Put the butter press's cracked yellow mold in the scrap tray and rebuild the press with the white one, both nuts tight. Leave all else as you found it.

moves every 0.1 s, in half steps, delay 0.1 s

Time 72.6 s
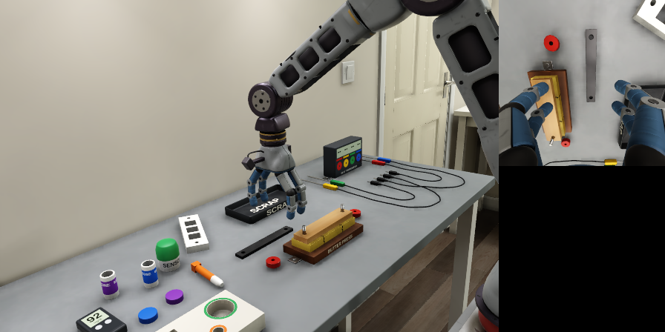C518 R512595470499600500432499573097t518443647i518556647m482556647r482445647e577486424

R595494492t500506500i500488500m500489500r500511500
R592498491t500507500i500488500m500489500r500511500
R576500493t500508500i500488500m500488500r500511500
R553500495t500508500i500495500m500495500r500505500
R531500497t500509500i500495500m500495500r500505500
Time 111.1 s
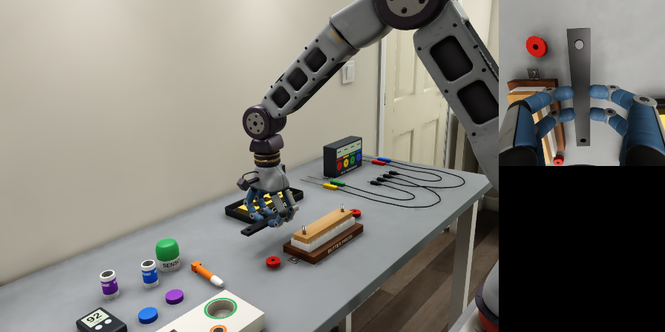C518 R508607470500600500431500573019t518482629i518517629m482517629r482483630e569490428

R598484491
R598496491
R592498491
R574500492
R551500496
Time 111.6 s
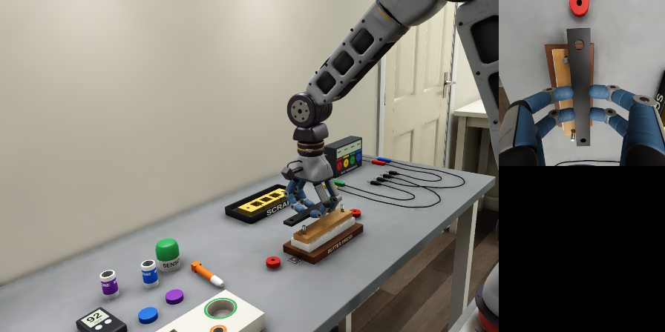C518 R532603468499600500432499573019t518482629i518517629m482517629r482483630e587482421

R525500497
R509500499
hold
hold
R497506501
R497514501500502500500
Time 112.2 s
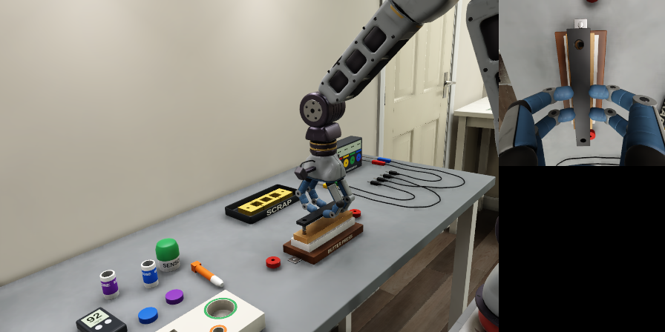C518 R537603468500600500432500573019t518482629i518517629m482517629r482483630e591480419

R498520499
R501520498
R500518500
R500516500
R500510500
